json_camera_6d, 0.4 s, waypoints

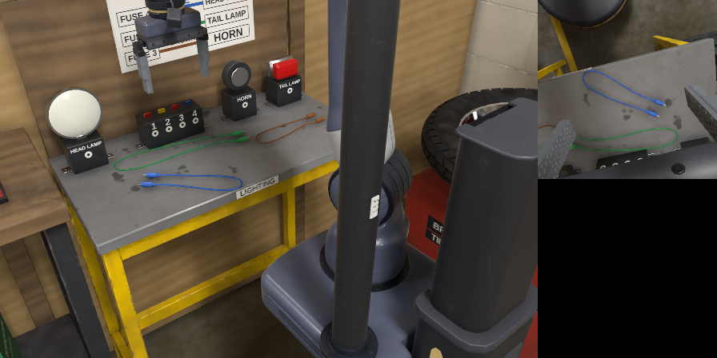R -176 -195 976, 4 83 56, -81 36 -47, 110. Base. Camera 1541, -4 -83 -56
{"arm": {"position": [-0.176, -0.195, 0.976], "rotation": [0.589, 0.432, -0.683, -0.807, 0.358, -0.470], "gripper": 0.110}, "base": [0.000, 0.000, 0.000]}

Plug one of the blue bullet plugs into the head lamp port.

{"arm": {"position": [-0.176, -0.194, 0.975], "rotation": [0.589, 0.433, -0.682, -0.807, 0.358, -0.470], "gripper": 0.110}, "base": [0.007, -0.001, -0.043]}
